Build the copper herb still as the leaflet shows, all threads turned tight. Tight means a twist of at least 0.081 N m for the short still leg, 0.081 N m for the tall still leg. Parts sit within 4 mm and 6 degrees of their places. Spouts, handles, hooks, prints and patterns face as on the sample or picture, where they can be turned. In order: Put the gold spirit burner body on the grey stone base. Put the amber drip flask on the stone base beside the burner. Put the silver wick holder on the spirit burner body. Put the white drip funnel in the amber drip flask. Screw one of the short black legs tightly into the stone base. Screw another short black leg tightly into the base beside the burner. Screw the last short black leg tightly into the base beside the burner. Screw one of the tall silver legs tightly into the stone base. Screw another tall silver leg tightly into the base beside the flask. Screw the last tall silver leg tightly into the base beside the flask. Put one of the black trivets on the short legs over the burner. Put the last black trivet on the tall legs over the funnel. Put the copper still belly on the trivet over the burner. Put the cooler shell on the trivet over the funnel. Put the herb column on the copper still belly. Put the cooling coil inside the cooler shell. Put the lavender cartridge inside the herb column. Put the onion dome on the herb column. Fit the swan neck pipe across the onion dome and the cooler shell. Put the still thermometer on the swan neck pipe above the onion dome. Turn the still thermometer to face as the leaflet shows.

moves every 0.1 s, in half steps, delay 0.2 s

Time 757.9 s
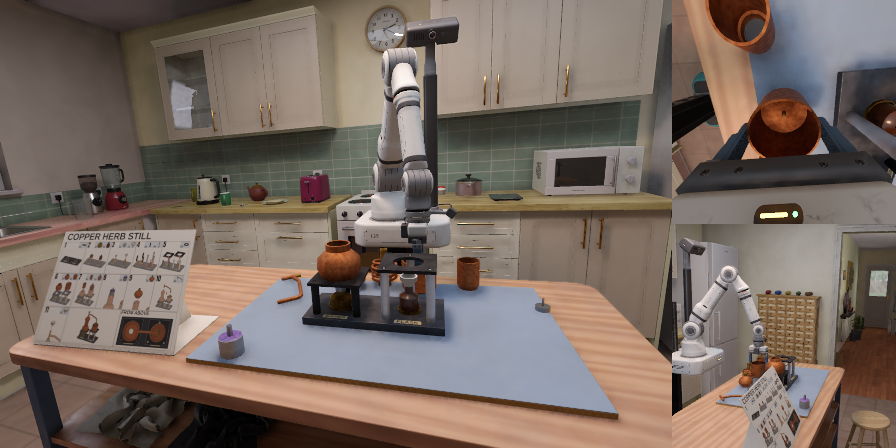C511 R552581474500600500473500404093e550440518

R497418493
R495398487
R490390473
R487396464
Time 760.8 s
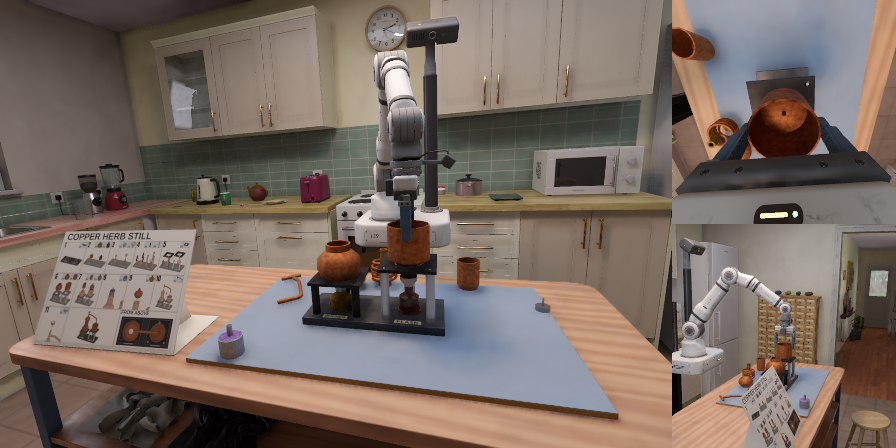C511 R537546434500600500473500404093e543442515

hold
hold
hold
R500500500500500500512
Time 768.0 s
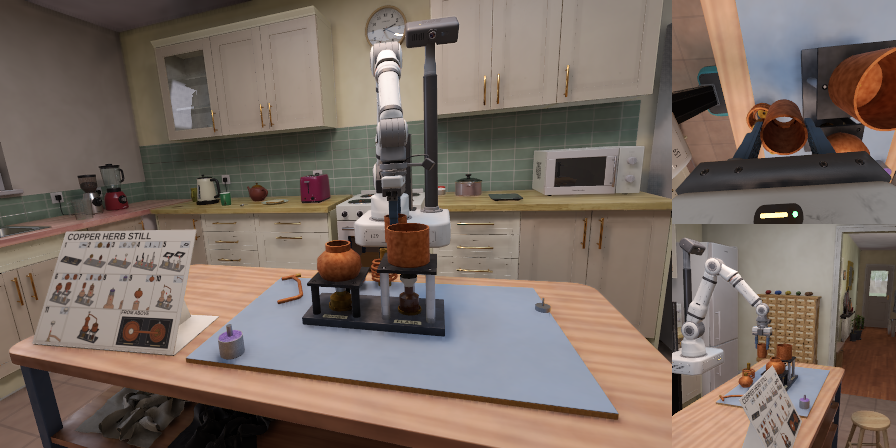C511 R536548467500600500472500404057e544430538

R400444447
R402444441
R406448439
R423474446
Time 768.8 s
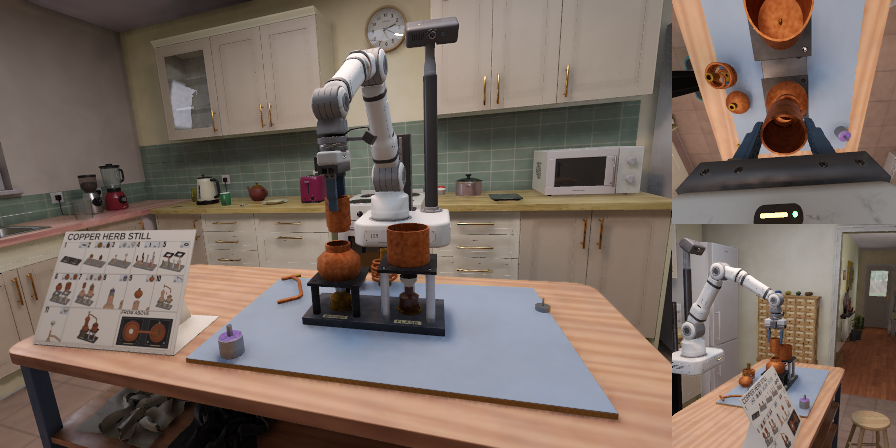C511 R498532446500600501472501404057e530437527

R500514503
hold
hold
R500498500
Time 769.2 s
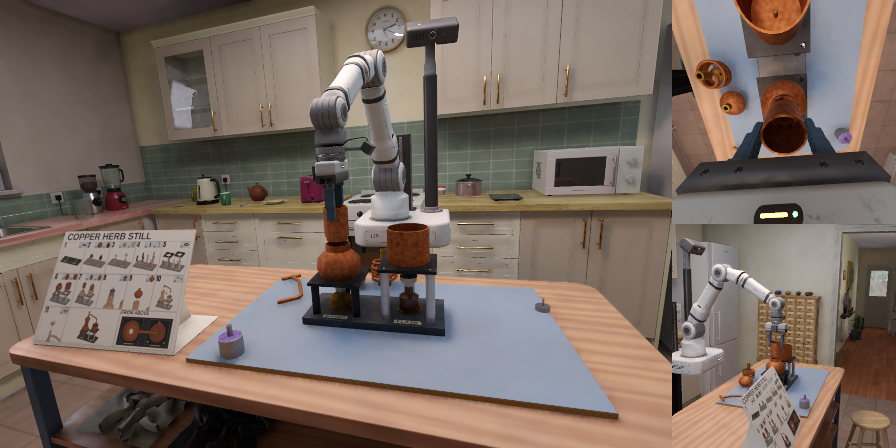C511 R498537446500600501472500404057e528439524

hold
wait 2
R502502501
R501506498
R501508498
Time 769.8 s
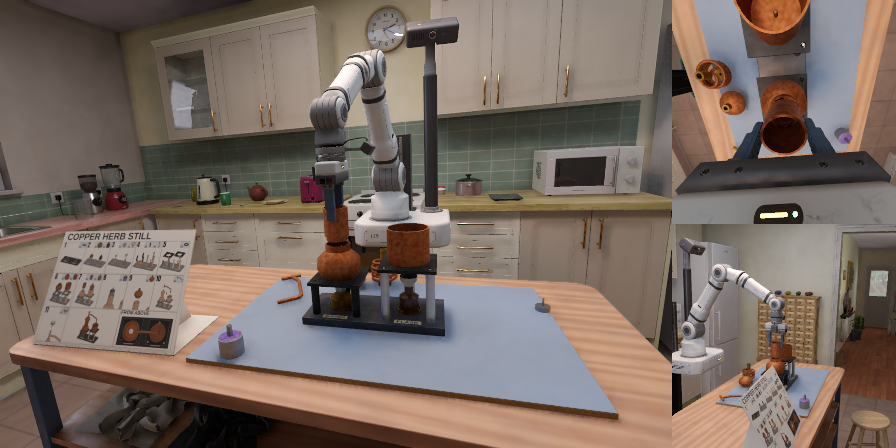C511 R498536446500600501472500404057e528439524

R500508500
R500508503
R500508500
R500508500
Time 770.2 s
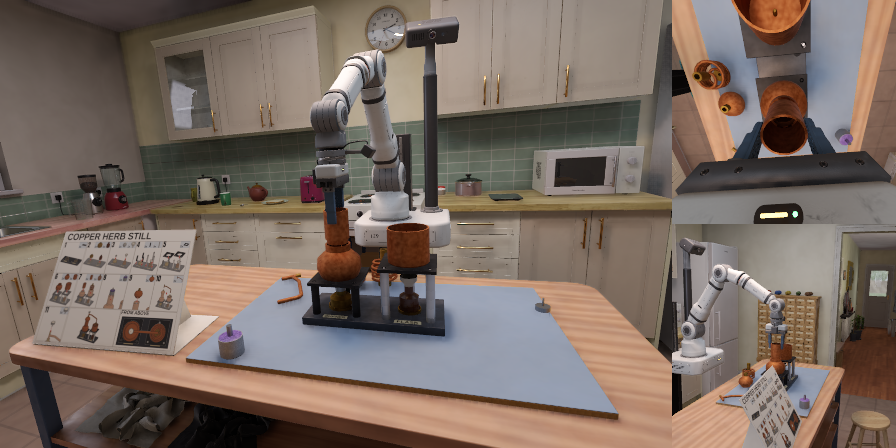C511 R498538446500600501472501404057e528439523

R500510500
R500512500
R500512500
R500514500
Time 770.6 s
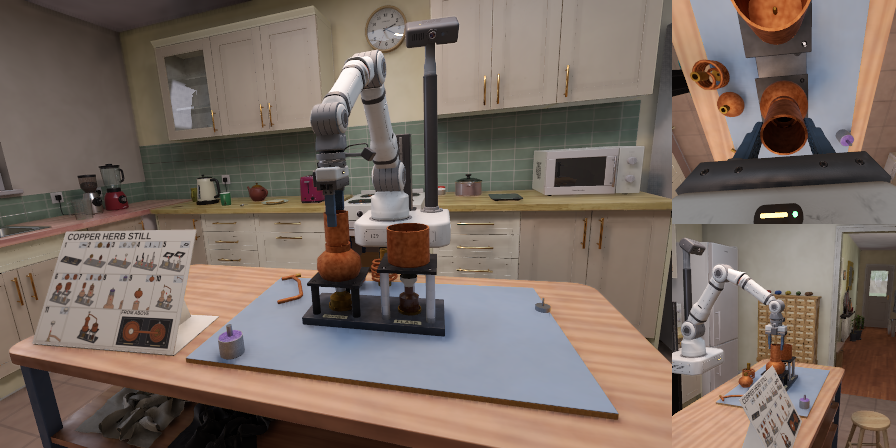C511 R498540446500600500472500404057e528439523

R500514500
R500514500
R500516500
R500522500
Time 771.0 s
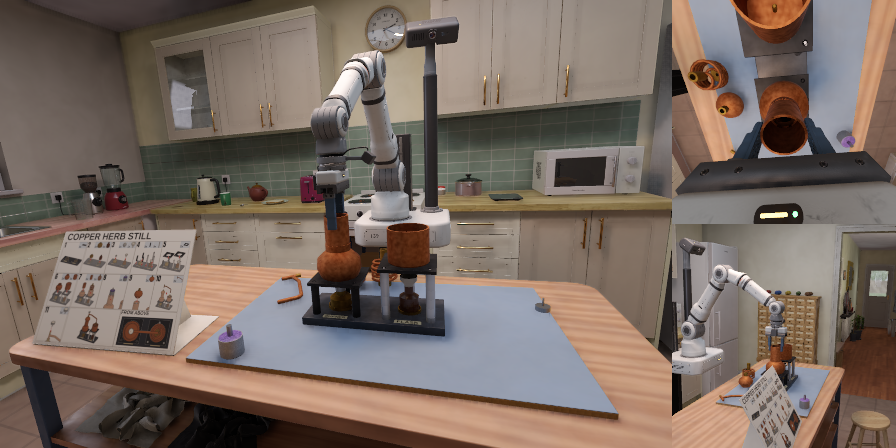C511 R498542446500600500472500404057e528440522

R500526500
hold
hold
hold
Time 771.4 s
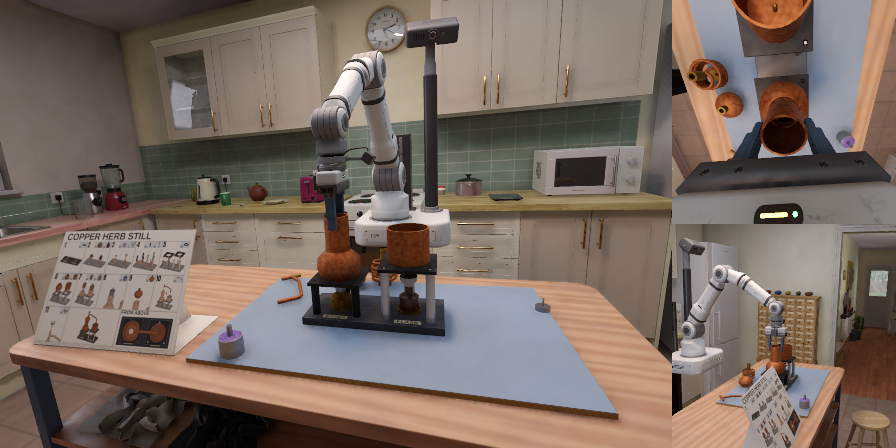C511 R498542446500600500473500404057e527440521

hold
R500512500
R500506500
R500500500
R500494500
hold
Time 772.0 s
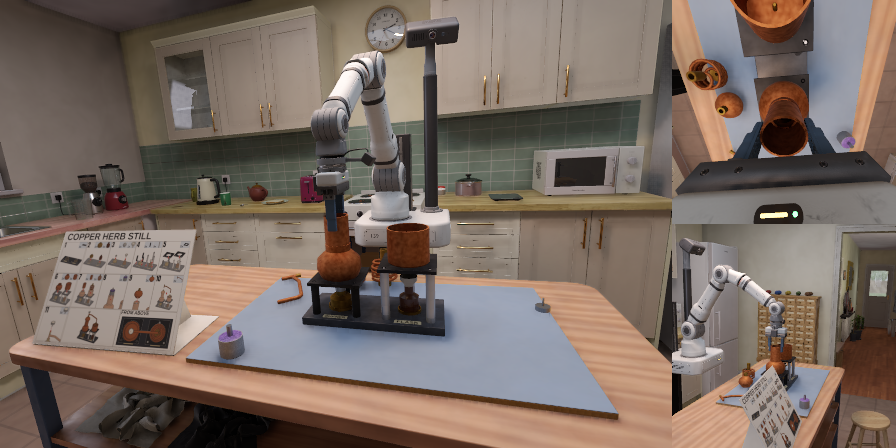C511 R498542446500600500473500404057e527440522

hold
hold
hold
R500496500500500500513
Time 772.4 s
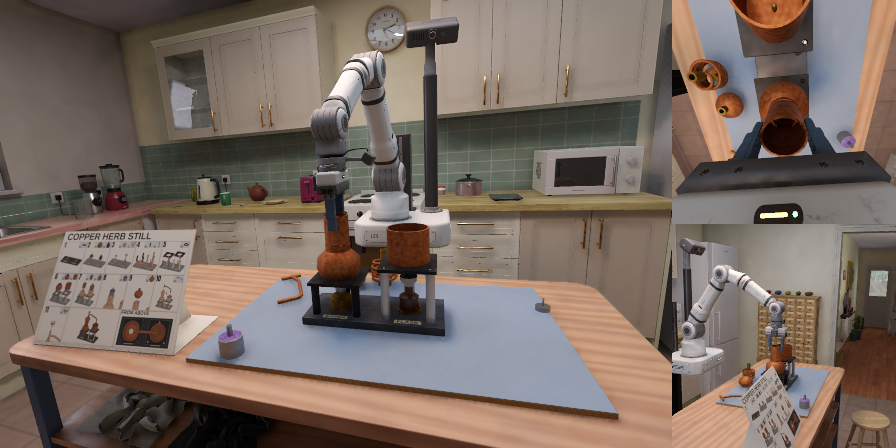C511 R498542445500600501472500404057e528440522

hold
hold
hold
hold
hold
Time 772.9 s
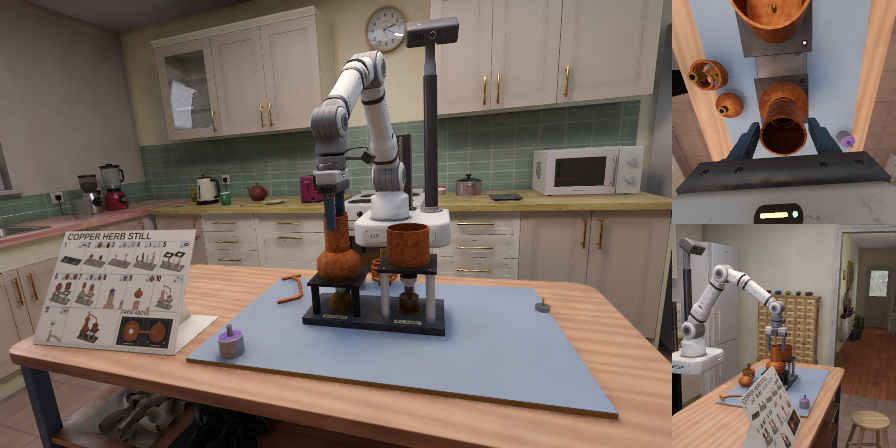C511 R498541445500600500472500404070e528440522

R502498501
R502480501
R500458503
R502434504
R508426513
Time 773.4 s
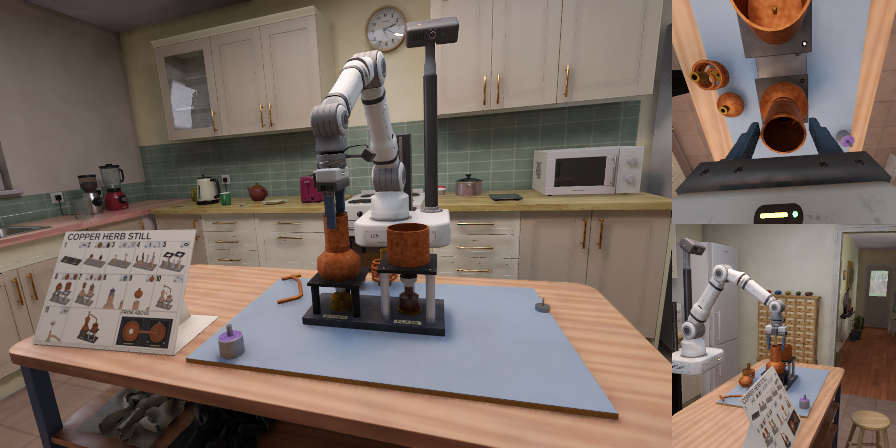C511 R498539445500600501472501404070e528440522

R530446538
R550478565
R568508587
R575526595
